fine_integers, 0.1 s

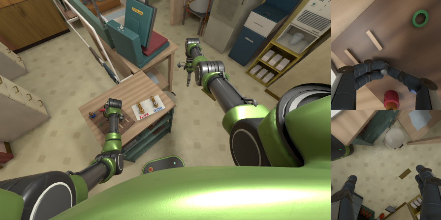R 689 -327 167, 10 -2 -100, 97 -21 10, 126, tips 0 -75 146, 12 74 147, -12 74 147. L 525 253 16, -1 -7 -100, 11 99 -7, 5, tips 0 11 129, 12 -10 130, -12 -11 130. Base. Camera 96 -15 919, 42 -10 -90, -23 -97 0
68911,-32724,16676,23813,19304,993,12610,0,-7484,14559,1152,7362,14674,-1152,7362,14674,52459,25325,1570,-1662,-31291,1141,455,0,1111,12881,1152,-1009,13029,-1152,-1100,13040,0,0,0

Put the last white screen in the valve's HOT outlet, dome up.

68888,-32731,16672,23814,19305,993,12610,0,-7483,14560,1152,7360,14675,-1152,7360,14675,52449,25323,1579,-1661,-31291,1141,0,0,841,12707,1151,-838,12906,-1151,-812,12931,11,2,-2
